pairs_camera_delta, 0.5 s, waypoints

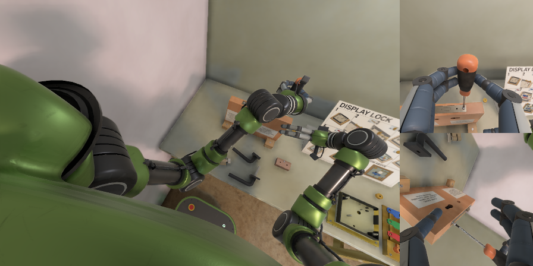R 357 -5 677, -78 -22 59, -56 -17 -81, 90, tips 0 -54 145, 12 53 147, -12 53 146. L 351 -160 602, 50 -53 69, 84 49 -23, 25, tips 0 21 144, 12 -21 146, -12 -21 146. Base. Camera 825, 0 -48 -88

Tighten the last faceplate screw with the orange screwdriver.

R: position x=+0 y=+0 z=+0 rotation rx=+0.0 ry=+0.1 rz=+0.0 grip=-1 thumb thumb_x=+0 thumb_y=+0 thumb_z=+0 index index_x=+0 index_y=+0 index_z=+0 middle middle_x=+0 middle_y=+0 middle_z=+0 | L: position x=+5 y=+0 z=-6 rotation rx=+0.7 ry=-19.9 rz=-37.5 grip=-15 thumb thumb_x=+0 thumb_y=-26 thumb_z=-12 index index_x=+0 index_y=+25 index_z=-12 middle middle_x=+0 middle_y=+25 middle_z=-11 | base forward=+0 left=+0 turn_left=+0.0
